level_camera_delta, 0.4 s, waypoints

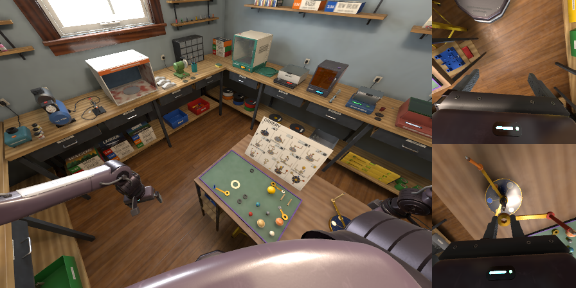R 655 690 174, 0 100 0, -90 -1 -43, 27. L -333 715 250, 0 100 0, -97 0 -26, 110. Base. Camera 854, 0 75 67, 100 0 0

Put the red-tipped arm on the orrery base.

R505509487500499500474 L500500500 B500500500
